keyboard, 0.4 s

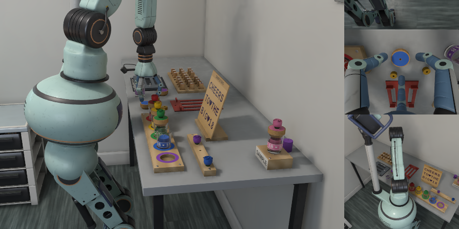R -106 537 1577, 0 100 0, 36 0 93, 70, tips 0 -43 146, 37 22 147, -37 21 147. Base. Camera 594, 0 37 93, 100 -1 0

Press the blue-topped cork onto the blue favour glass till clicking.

> f29 s3 x6 thumb 0 5 0 index -4 -3 0 middle 6 -4 0
